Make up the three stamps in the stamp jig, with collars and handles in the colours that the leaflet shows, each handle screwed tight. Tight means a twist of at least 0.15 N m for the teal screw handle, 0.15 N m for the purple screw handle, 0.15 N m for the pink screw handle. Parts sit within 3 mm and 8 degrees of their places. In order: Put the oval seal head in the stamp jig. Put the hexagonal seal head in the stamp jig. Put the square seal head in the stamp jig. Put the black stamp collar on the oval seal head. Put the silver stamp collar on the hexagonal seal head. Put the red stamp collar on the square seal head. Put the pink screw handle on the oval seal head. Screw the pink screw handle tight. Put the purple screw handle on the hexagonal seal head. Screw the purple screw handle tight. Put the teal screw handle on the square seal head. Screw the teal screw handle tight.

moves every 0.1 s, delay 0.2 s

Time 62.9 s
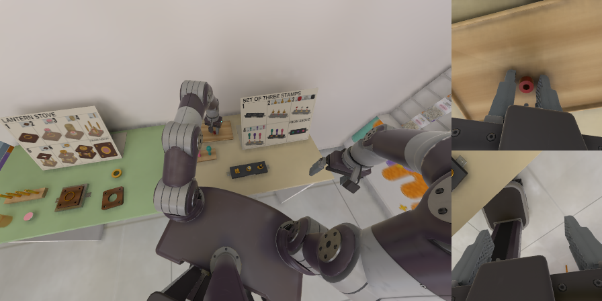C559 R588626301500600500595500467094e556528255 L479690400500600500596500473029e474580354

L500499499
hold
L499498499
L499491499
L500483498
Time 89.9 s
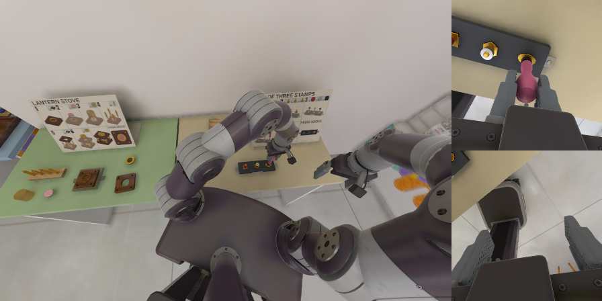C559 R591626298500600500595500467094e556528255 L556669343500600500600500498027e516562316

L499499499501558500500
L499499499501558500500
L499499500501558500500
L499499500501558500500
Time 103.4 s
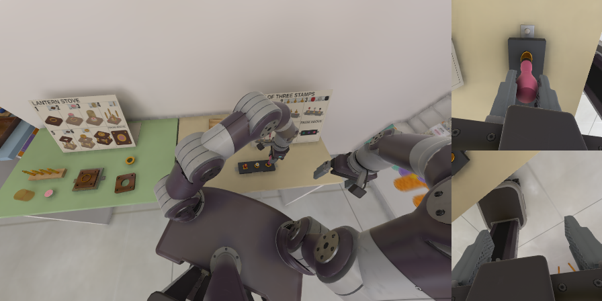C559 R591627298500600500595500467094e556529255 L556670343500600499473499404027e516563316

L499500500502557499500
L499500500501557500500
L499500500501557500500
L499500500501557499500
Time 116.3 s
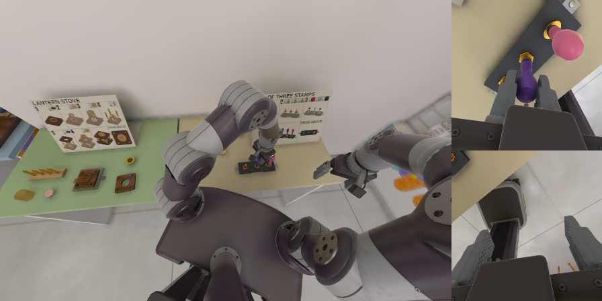C559 R591627298500600500595500467094e556529255 L540669341500600500538500407027e508556316

L499500500500558500500
L499500500501558500500
L499500500501558499500
L499500500501558499500
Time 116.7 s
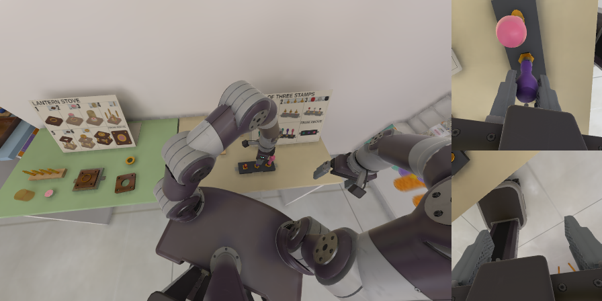C559 R591627298500600500595500467094e556529255 L540669341500600499452499412027e508556316

L500500500501557499500
L500500500501557499500
L500500500501558499500
L500500500501556499500
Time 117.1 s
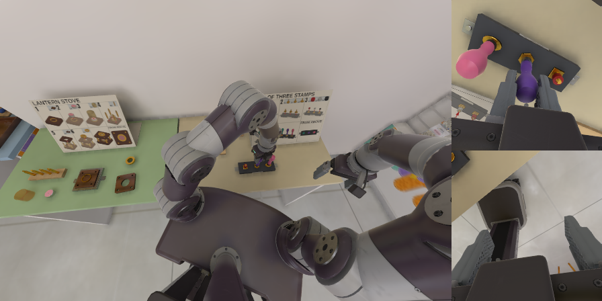C559 R591627298500600500595500467094e556529255 L540670341500600499402499482027e508556316

L500500499501545499500
L500500499501531499515
L500500499500506499510
L500500499499481499500
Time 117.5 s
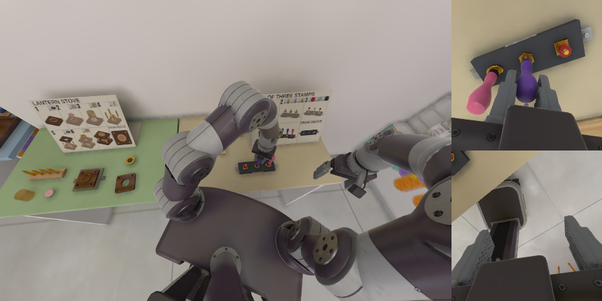C559 R591627298500600500595500467094e556529255 L540670341499600500416499554030e508556316

L499499500499462499500
L499499500500450500500
L499499499500445500500
L499499499499445500500
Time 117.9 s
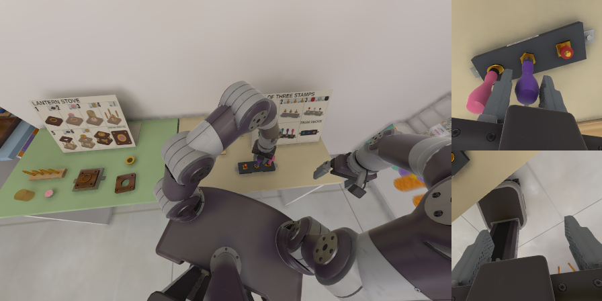C559 R591627298500600500595500467094e555529255 L540670341500600500405501531037e508556316

L499499499499445500500
L499499500500445500500
L499499500500445500500
L499500499499444500500
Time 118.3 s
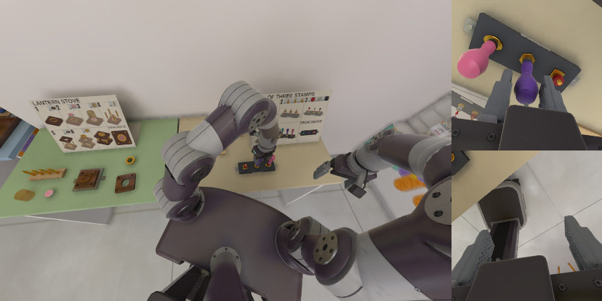C559 R591627298500600500595500467094e556529255 L540670341500600500414500449037e508556316

L499500499499444500500
L499499499500445500500
L499499499500445500500
L499499499499445499500
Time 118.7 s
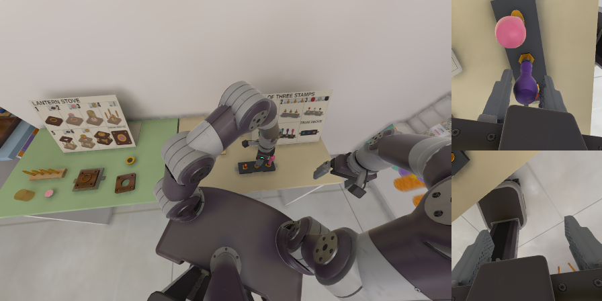C559 R591627298500600500595500467094e556529255 L540670341500600500481500402037e508556316

L499499500499445499500
L499499500499445500500
L499499499499445500500
L499499499500447500500
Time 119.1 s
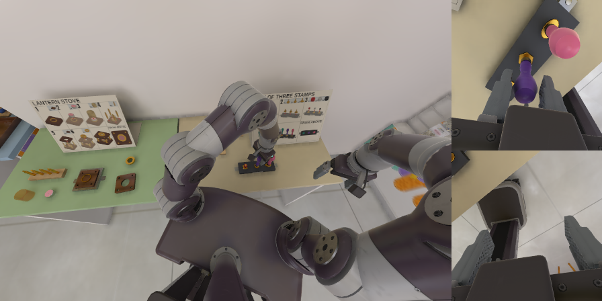C559 R591627298500600500595500467094e556529255 L540670341501600500561499421037e508556316

L499500499500457500500
L499500499499471500484
L499499500500495500500
L499499500501519499500
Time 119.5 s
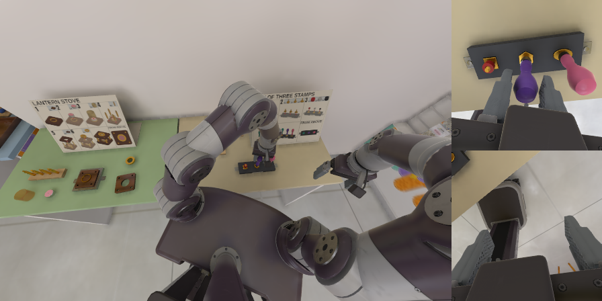C559 R591627298500600500595500467094e556529255 L540670341500600500600500491035e508556316

L499499499500538499500
L499499499500550500493
L499499500501555500504
L499499500501555500500
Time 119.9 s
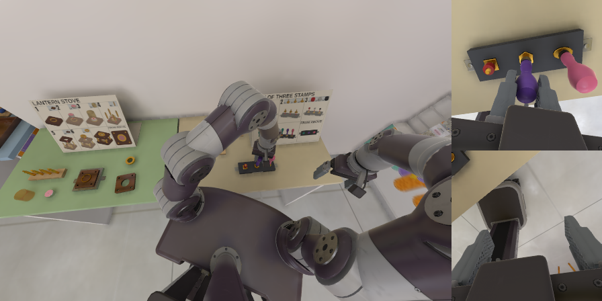C559 R591627298500600500595500467094e556529255 L540670341501600499590499456027e508556316

L499499500501555500500
L500499500501555500500
L500499500501555500500
L499499499501556500500
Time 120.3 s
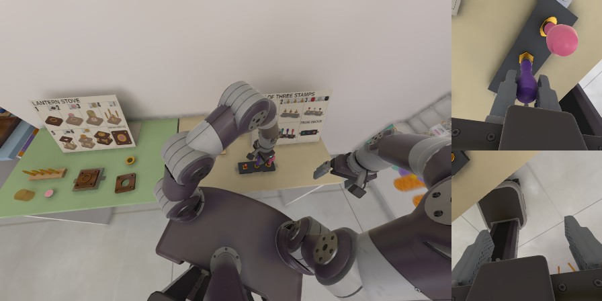C559 R591627298500600500595500467094e556529255 L540670341500600499527499404027e508556316

L499499499501556499500
L499499500501555499500
L499499500501555500500
L499499500502555500500
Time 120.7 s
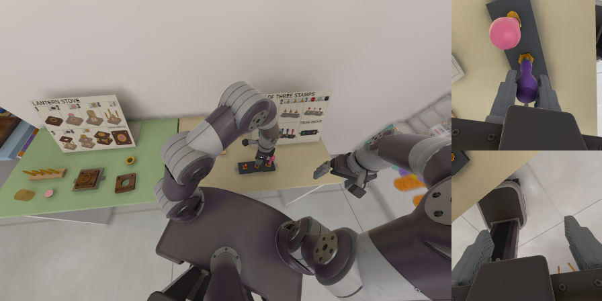C559 R591627298500600500595500467094e556529255 L540670341500600499445499416027e508556316

L500499500502555499500
L500499500501555499500
L500499500501555499500
L500499500500553499514
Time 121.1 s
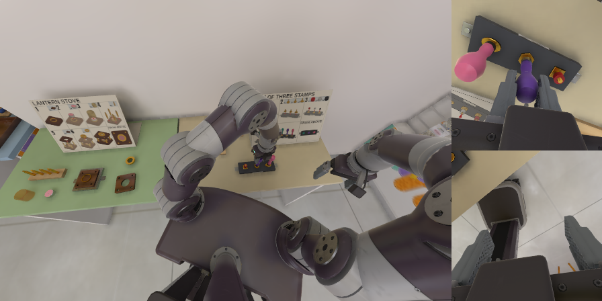C559 R591627298500600500595500467094e556529255 L540670341500600500401500485027e508556316

L500499499500544499510
L499500499500531499500
L499500499500516500500
L498499499500505500500
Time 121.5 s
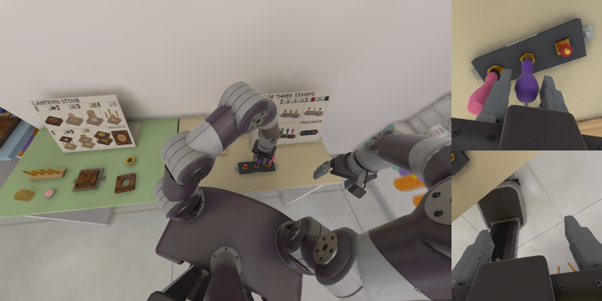C559 R591627298500600500595500467094e556529255 L540670341500600500413500550037e508556316

hold
hold
hold
hold
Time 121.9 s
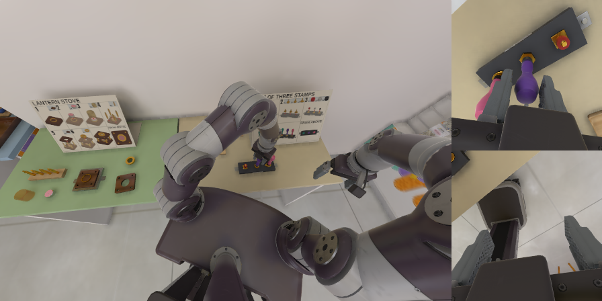C559 R591627298500600500595500467094e556529255 L540670341500600499421500562037e507556316

L500500500500488500500
L500500500501473500500
L499499500500459500500
L499499499500448499500
L499499500500443500500
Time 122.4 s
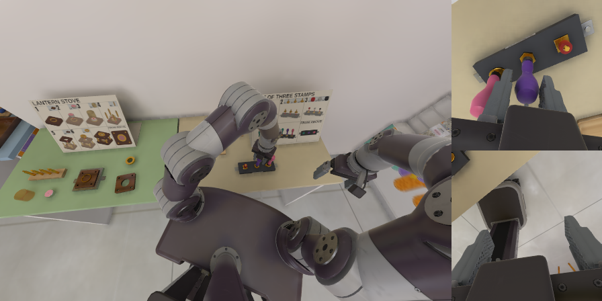C559 R591627298500600500595500467094e556529255 L540670341500600500407500538037e508556316

L498499499499442500500
L499499499499442499500
L499499500500442500500
L499500500499442500500
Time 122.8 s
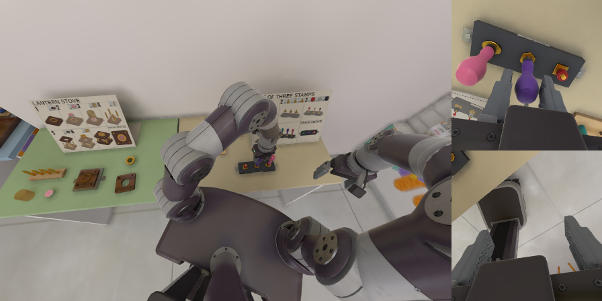C559 R591627298500600500595500467094e556529255 L540670341500600500411500454037e507556316

L499500499499442500500
L499499499500442500500
L499499499500442500500
L499499499499442499500
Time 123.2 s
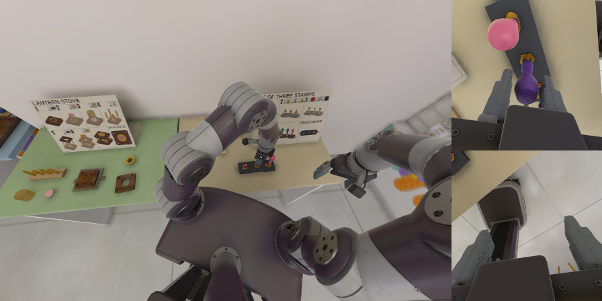C559 R591627298500600500595500467094e556529255 L540670341500600500480500402037e508556316

L499499500499442499500
L499499500499442500500
L499499499499442500500
L499500499500442500500
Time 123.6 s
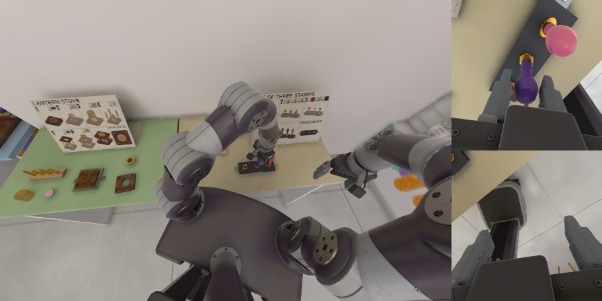C559 R591627298500600500595500467094e556529255 L540670341500600500564500423037e508556316

L499500499500442499500
L499499499500442499500
L499499500499442500500
L499499500499442500500
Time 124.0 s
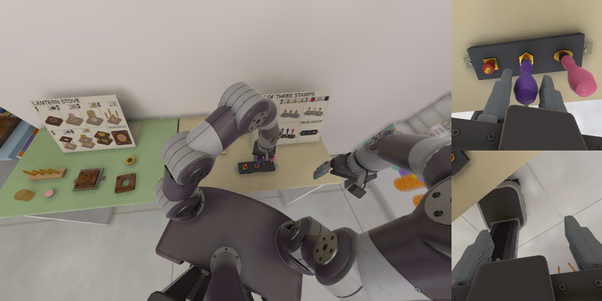C559 R591627298500600500595500467094e556529255 L540670341500600500600500501037e507556316

L499499499500442499500
L499499499500442499500
L499499499500442500500
L499499500500442500500
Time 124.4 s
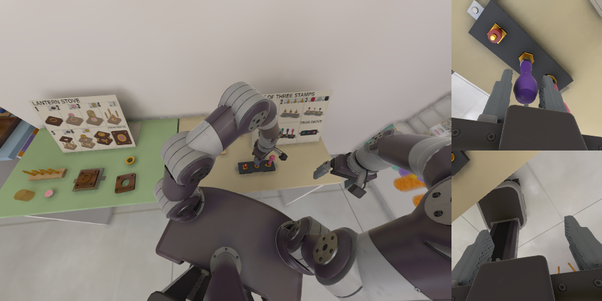C559 R591627298500600500595500467094e556529255 L540670341500600500570500571037e507556316

L499499499500444499500
L499499499500454499500
L499500499499469500484
L499500500500495500500
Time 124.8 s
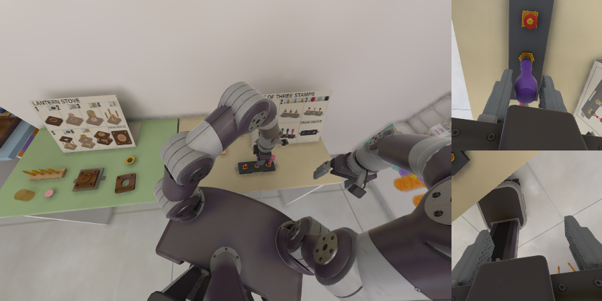C559 R591627298500600500595500467094e556529255 L540670341500600500489500599037e507556316

L499499500501520500500
L499499500501541500500
L499499500501553500500
L499499500501557500493
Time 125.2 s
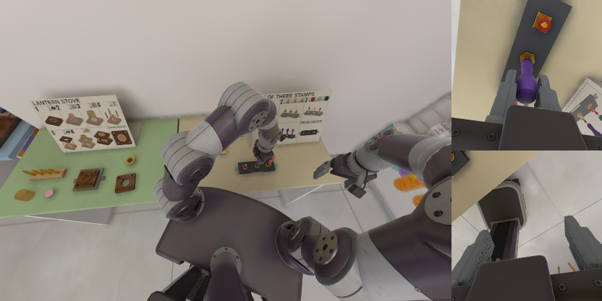C559 R591627299500600500595500467094e555529255 L540670341500600500486500599027e507556316

L499499500501558500504
L499499501501559500500
L500499501501559500500
L500499500501558500500
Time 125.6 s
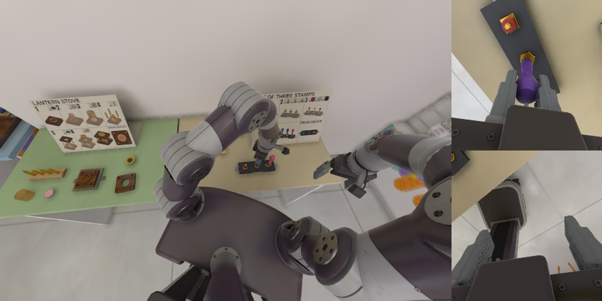C559 R591627298500600500595500467094e556529255 L540670341500600500567500574027e508556316

L500499500501558499500
L500499500501558499500
L500499500501558500500
L500500499501558500500
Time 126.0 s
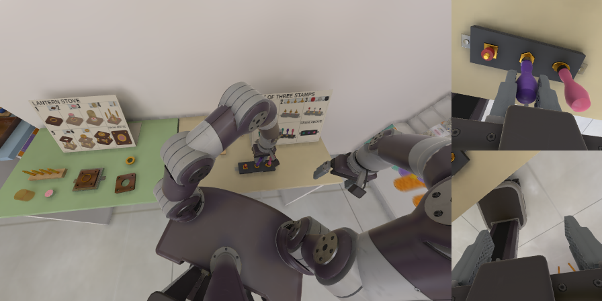C559 R591627298500600500595500467094e556529255 L540670341500600500600500505027e508556316

L499500499500558500500
L499499499500558500500
L499499499501558500500
L499499499501558500500
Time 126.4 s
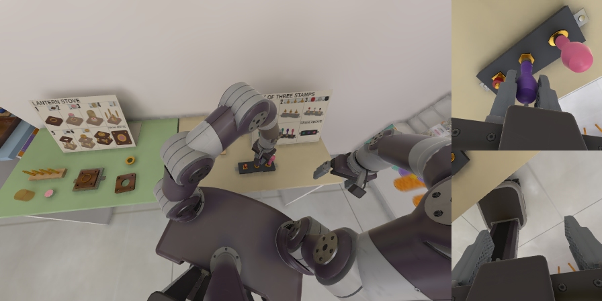C559 R591627298500600500595500467094e556529255 L540670341500600500558500419027e508557316

L499499500501558500500
L499499500501558500500
L499499500501558500500
L499499500502558500500
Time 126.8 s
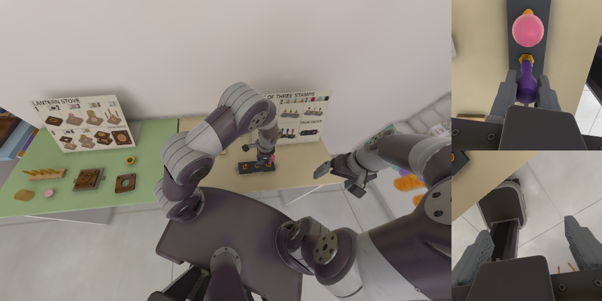C559 R591627298500600500595500467094e556529255 L540670341501600499474500404027e507557316

L499499500502558500500
L500499500501558500500
L500499500501558500500
L500500500501558499500
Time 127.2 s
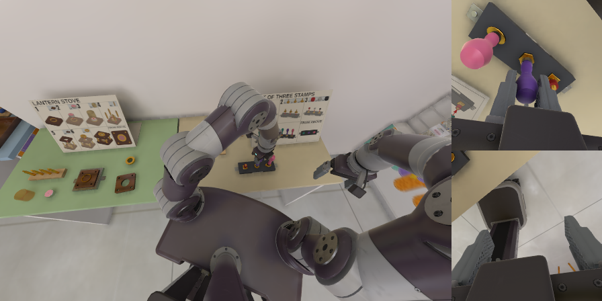C559 R591627298500600500595500467094e556529255 L540670341500600500413500450027e508557316

L500500500501556499500
L500499500501546499500
L499499499500533499500
L499499499500517500500
